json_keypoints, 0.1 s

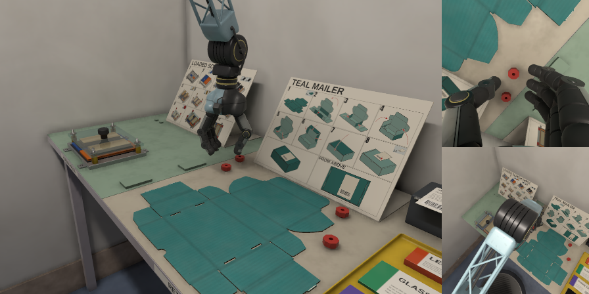R 545 -543 83, 0 1 -100, 35 93 1, 50, tips 0 -41 176, 30 32 178, 0 32 178, -30 32 178. Base. Camera -362 -499 435, 93 -3 -37, -3 -100 1
{"arm": {"points": [544.6, -544.8, 203.3, 532.5, -576.0, 82.9, 557.2, -510.9, 83.7], "thumb": [0.0, -40.7, 176.3], "index": [30.3, 32.3, 178.4], "middle": [0.0, 32.2, 178.3], "ring": [-30.3, 31.9, 178.5]}, "base": [0.0, 0.0, 0.000]}

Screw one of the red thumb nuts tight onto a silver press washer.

{"arm": {"points": [547.2, -548.6, 185.4, 537.7, -575.9, 65.3, 558.6, -520.8, 65.6], "thumb": [0.0, -35.5, 175.3], "index": [30.3, 29.2, 177.9], "middle": [0.0, 29.1, 177.9], "ring": [-30.3, 29.3, 178.0]}, "base": [-0.1, 0.0, 0.000]}
